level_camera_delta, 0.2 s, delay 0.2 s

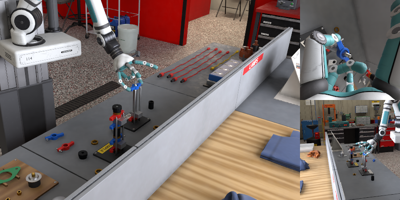R -30 636 1446, 59 70 -39, -34 -22 -91, 126, tips 0 -48 147, 108 -35 132, 67 92 131, -30 40 148, 20 7 93. Camera 1670, 2 44 90, 100 -5 0

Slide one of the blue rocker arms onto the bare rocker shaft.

R498533501491500487485t500515496i500500500m500500500r508481495l500500500
